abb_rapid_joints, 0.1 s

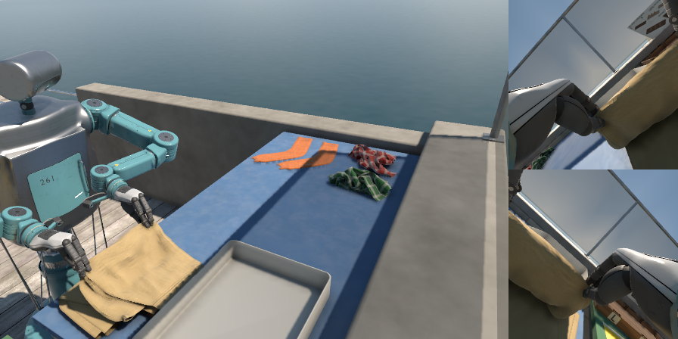R joints 100 64 -114 136 -10 -71 104, 543 -237 134, 62 1 -78, 78 1 62, 2, tips 14 33 124, 21 50 125, 3 50 127. L joints 81 16 -92 115 -7 -94 89, 552 -19 134, 62 -6 -78, -78 7 -62, 2, tips 17 -33 124, 22 -50 125, 8 -50 125. Torso joints 232. Base. Camera 1251 -642 752, -42 78 -46, 89 46 -3
T_ROB_R: MoveAbsJ [99.7,64.1,-114.4,135.7,-9.8,-71.1,103.6], vmax, fine, tool0;
T_ROB_R: g_MoveTo 1.5;
T_ROB_R: Set_thumb [13.7,33.3,124.1];
T_ROB_R: Set_index [21.5,49.6,125.4];
T_ROB_R: Set_middle [3.0,50.0,127.2];
T_ROB_L: MoveAbsJ [80.7,15.8,-91.8,114.9,-6.6,-93.9,89.3], vmax, fine, tool0;
T_ROB_L: g_MoveTo 1.5;
T_ROB_L: Set_thumb [17.3,-33.2,124.1];
T_ROB_L: Set_index [21.6,-49.5,125.4];
T_ROB_L: Set_middle [8.3,-49.9,124.7];
Set_torso [231.6];
Set_base [0.0,0.0,0.0];

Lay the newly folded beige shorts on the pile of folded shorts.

T_ROB_R: MoveAbsJ [95.5,64.4,-118.2,137.8,-20.1,-75.4,107.3], vmax, fine, tool0;
T_ROB_R: g_MoveTo 0.0;
T_ROB_R: Set_thumb [20.2,69.6,107.2];
T_ROB_R: Set_index [17.9,24.1,111.2];
T_ROB_R: Set_middle [5.6,35.2,118.4];
T_ROB_L: MoveAbsJ [77.9,15.6,-95.9,117.1,-13.4,-97.1,91.9], vmax, fine, tool0;
T_ROB_L: g_MoveTo 0.0;
T_ROB_L: Set_thumb [19.3,-69.0,107.1];
T_ROB_L: Set_index [17.5,-23.7,111.4];
T_ROB_L: Set_middle [5.4,-39.5,118.6];
Set_base [0.2,0.1,0.0];
